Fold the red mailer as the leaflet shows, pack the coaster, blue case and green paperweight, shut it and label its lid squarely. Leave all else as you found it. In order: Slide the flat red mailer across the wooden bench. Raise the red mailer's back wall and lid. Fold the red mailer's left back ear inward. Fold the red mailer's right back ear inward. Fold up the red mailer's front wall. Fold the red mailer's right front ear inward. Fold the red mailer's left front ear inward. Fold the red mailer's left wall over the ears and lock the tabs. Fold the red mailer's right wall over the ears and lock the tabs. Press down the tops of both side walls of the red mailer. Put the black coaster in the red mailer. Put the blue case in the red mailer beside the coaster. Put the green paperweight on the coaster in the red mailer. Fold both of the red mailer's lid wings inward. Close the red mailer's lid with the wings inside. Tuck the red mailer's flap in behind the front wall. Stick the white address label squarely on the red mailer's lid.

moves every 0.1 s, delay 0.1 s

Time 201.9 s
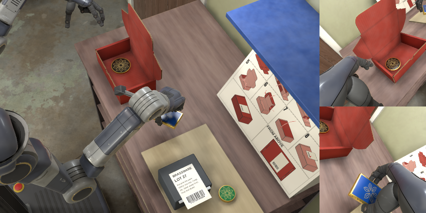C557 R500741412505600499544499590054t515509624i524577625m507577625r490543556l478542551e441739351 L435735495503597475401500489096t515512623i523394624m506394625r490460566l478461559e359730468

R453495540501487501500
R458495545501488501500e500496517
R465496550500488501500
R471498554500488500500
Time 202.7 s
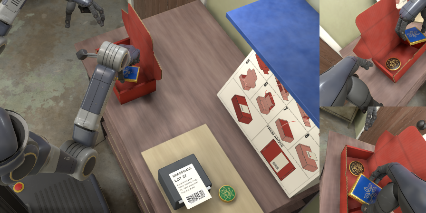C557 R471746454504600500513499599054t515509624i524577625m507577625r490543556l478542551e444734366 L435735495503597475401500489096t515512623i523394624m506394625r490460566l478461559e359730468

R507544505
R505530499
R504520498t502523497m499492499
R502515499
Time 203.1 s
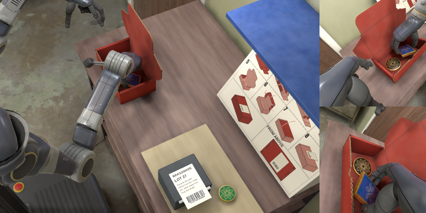C557 R473763457504600501513499599052t514509624i524578626m506575625r490543556l478542551e442735362 L436735495503597475401500489096t515512623i523394624m506394625r490460566l478461559e359730468

R501512499
R501507499t502523496i499489498m500485496
R500508498
hold
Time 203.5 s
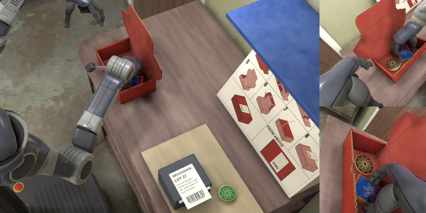C557 R474765457505600502513497599049t515511624i524574625m506576626r490543556l478542551e441736362 L435735495503597475401500489096t515512623i523394624m506394625r490460566l478461559e359730468

R500507497
Rm500487497
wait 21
Rt501523497i499491498m500488497
R499504498t501511499i500496499m500494499
R499499499t500499500i500501500m500501500
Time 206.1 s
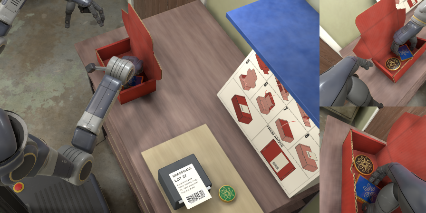C557 R474765458505600503513497599049t515510624i524574625m506576626r490543556l478542551e441736362 L435735495503597475401500489096t515512623i523394624m506394625r490460566l478461559e359730468

R498488499t500498500i500502500m500502500
R496473497t500499500i500501500m500501500
R493453491t500497500i500507500m500506500r500499502l500499501
R493443482t500496500i500510500m500509500r500498504l501498503
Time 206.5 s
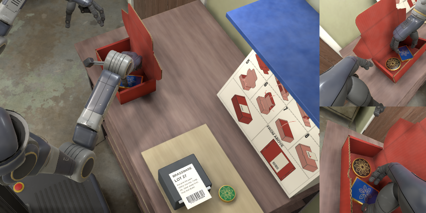C557 R472754456504600501513498599054t515509624i524577625m506579626r490543556l478542551e443735364 L435735495503597475401500489096t515512623i523394624m506394625r490460566l478461559e359730468

R503454464t500499500i500509500r500497505l501498505
R515473447r500499506l500500504
R523488439l500500503
R528496439r500501503
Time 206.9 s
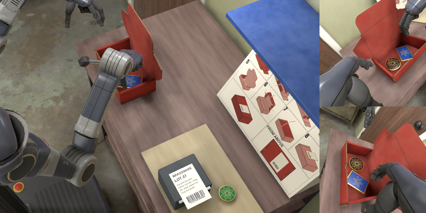C557 R477740436505600502513498599063t515507624i524585625m506586626r490541563l478540556e443737358 L435735495503597475401500489096t515512623i523394624m506394625r490460566l478461559e359730468

R532500443499501500500r500500502l500500502
R535501446r500500502
R537500449499501500500
R538500452499502500500r500499501
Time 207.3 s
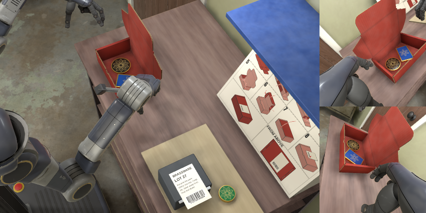C557 R492740413505600501514498599063t515507624i524585625m506586626r490541566l478540558e443738351 L435735495503597475401500489096t515512623i523394624m506394625r490460566l478461559e359730468

R538500455l501499501
R538500456499501499500
R538500458499502499500
R537499460
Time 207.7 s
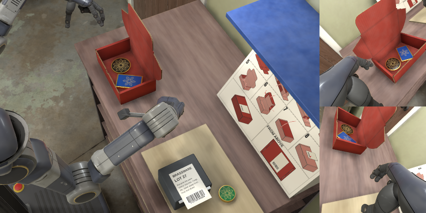C557 R509740394505600500517499599063t515507624i524585625m506586626r490540566l479539559e450736349 L435735495503597475401500489096t515512623i523394624m506394625r490460566l478461559e359730468

R537499461500501500500
R536500462500501500500
R535501464499502499500e523489497
R535501465
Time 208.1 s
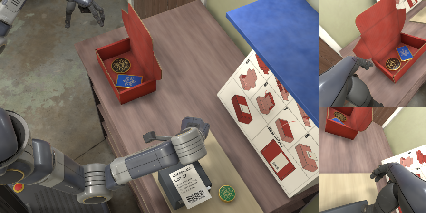C557 R526740377505600500519499598063t515507624i524585625m506586626r490540566l479539559e460732347 L436735495503597475401500489096t515512623i523394624m506394625r490460566l478461559e359731468

R534502466
R532503466500502499500
R531504467
R530506469
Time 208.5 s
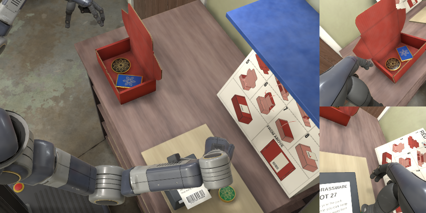C557 R541742363506600500520499598063t515507624i524585625m506586626r490540566l479539559e470726342 L436735495503597475401500489096t515512623i523394624m506394625r490460566l478461559e359731468

R528511472499501499500
R524518475499502499500
R513527485
R503532495500502499500
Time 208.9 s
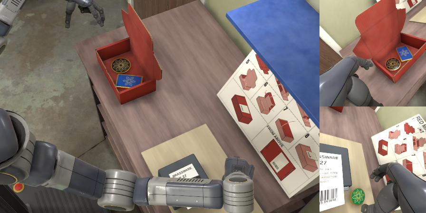C557 R551750352506600499522500598063t515507624i524585625m506586626r490540566l479539559e475722338 L436735495503597475401500489096t515512623i523394624m506394625r490460566l478461559e359731468

R499522499
hold
hold
hold
hold
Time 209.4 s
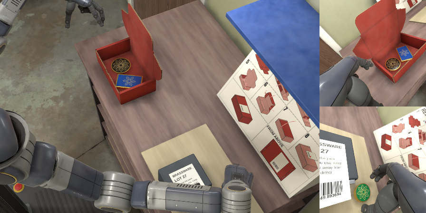C557 R551756352507600499523500597063t515507624i524585625m506586626r490540566l479539559e473724338 L436735495503597475401500489096t515512623i523394624m506394625r490460566l478461559e359731468

hold
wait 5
R498513500500500501500
R497526499
R498525499500500502500
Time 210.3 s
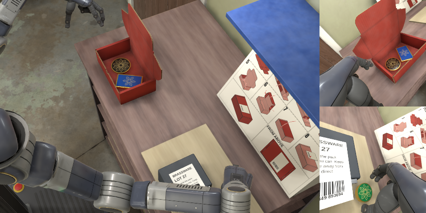C557 R550762352506600499523500597063t515507624i524585625m506586626r490540566l479539559e472725337 L436735495503597475401500489096t515512623i523394624m506394625r490460566l478461559e359731468

R499516499
R499508499
hold
R499502500500500501500
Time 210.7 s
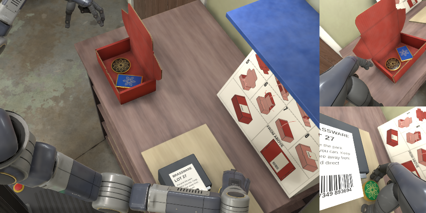C557 R550766352505600499524500597063t515507624i524585625m506586625r490540566l479539559e471725337 L435735495503597475401500489096t515512623i523394624m506394625r490460566l478461559e359730468

Rt500505501i500495501m500496500
Rt500506500i500494500m500495500
hold
Ri500495500m500495500
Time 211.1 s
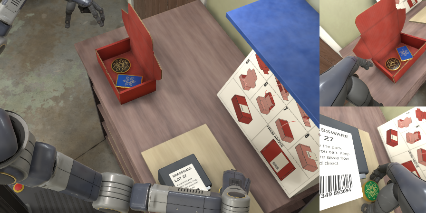C557 R550766352504600499524500597057t514510624i524583625m506582625r490540566l479539559e472725337 L435735495503597475401500489096t515512623i523394624m506394625r490460566l478461559e359731468

Rt501505500i500495500m500495500
Rt501505500i500495500m500495500
Rt500505500i500495500m500495500
Rm501500500
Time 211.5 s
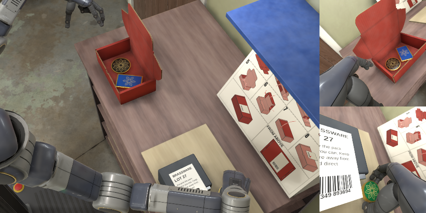C557 R551766353504600499524500597051t515513624i524582625m506576626r490540566l479539559e472725337 L435735495503597475401500489096t515512623i523394624m506394625r490460566l478461559e359731468

Rt500505500i500495500
Rt501500500m500501500
Rt500501500i500499500m500499500
Rt501508499i499496500m500495499r500501499l500500499
Rt501516498i499493500m500492498r500500497l500500497
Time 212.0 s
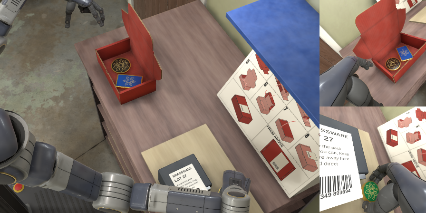C557 R551766353504600499524500597050t515514624i524581625m506577626r490540566l479539559e472725337 L435735495503597475401500489096t515512623i523394624m506394625r490460566l478461559e359731468

Rt502519497i499490499m499490497
R499501498t501517497i499490499r500500497l501501497
R499494498t500517497i499490499m500487497r500500497
R499485498t500517497m500486497r500500497l501501498
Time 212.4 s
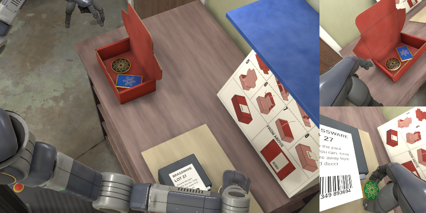C557 R550766352504600499523500597043t516518624i523577625m506576625r490540563l479540556e472725337 L435735495503597475401500489096t515512623i523394624m506394625r490460566l478461559e359731468

R499473499t500518497r500500497l500500498
R499469500i500494499r500500497l500500498
R499479501
Rt500519496i500495499r500501498l500501498
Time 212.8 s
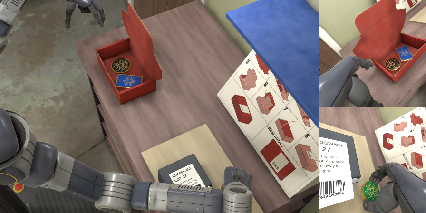C557 R550756352504600499524500597043t515517624i524576625m506575626r491540559l479540553e474723337 L436735495503597475401500489096t515512623i523394624m506394625r490460566l478461559e359731468

hold
hold
Rr499501499l500501499
hold
R496485502
